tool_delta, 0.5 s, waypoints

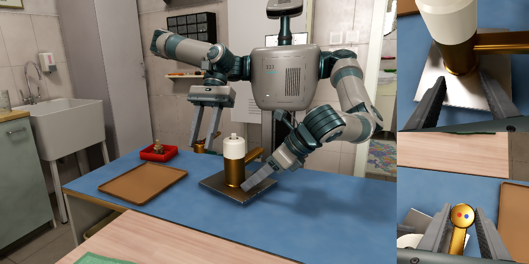R -11 251 696, -28 84 -46, -85 0 53, 40. L 127 368 690, -57 73 38, 56 0 83, 57. Base. Camera 400, -2 30 96, 100 6 0

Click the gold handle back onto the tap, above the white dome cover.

R477435423488500519460 L489500512500498500501 B500500500
